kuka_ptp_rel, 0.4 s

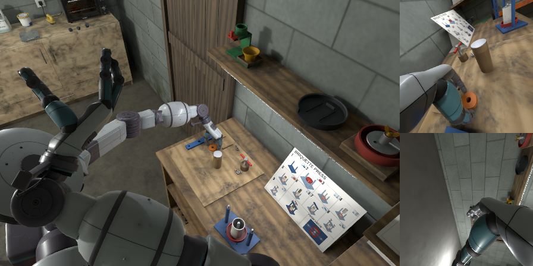R joints 123 31 -23 140 -128 83 6, 231 -13 1047, 1 80 60, 100 2 -5, 119, tips 21 -14 152, 30 130 154, 6 130 155. L joints 75 42 -69 44 112 -63 -68, 823 422 32, -7 -5 -100, -56 83 0, 34, tips 21 -20 153, 22 -96 155, 9 -54 92. Torso joints 541. Base. Camera 249 -516 1331, 31 61 -73, 89 -46 -1

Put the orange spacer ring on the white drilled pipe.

R: PTP_REL {A1 -0.05, A2 0.00, A3 -0.02, A4 -0.01, A5 -0.03, A6 -0.03, A7 -0.02}
L: PTP_REL {A1 -0.19, A2 -0.24, A3 0.10, A4 -0.36, A5 -0.01, A6 0.08, A7 -0.26}
L: GRIP(38.4)
L: SET_thumb({thumb_x 0.4, thumb_y 3.0, thumb_z 0.0})
L: SET_index({index_x 0.3, index_y -2.9, index_z 0.0})
